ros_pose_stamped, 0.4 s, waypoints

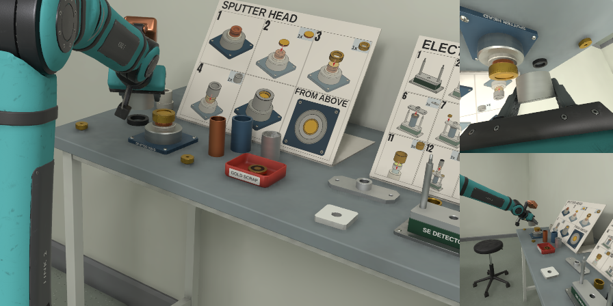R 668 517 98, 55 58 -60, -73 69 0, 57. Camera -289 -718 600, 66 66 -37, 72 -69 5
pose: {position: {x: 0.6683, y: 0.5171, z: 0.0981}, orientation: {x: -0.353, y: 0.822, z: 0.177, w: 0.410}}
gripper: {position: 0.0573}

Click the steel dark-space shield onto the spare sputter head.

pose: {position: {x: 0.7048, y: 0.4793, z: 0.0966}, orientation: {x: -0.283, y: 0.849, z: 0.142, w: 0.423}}
gripper: {position: 0.0472}
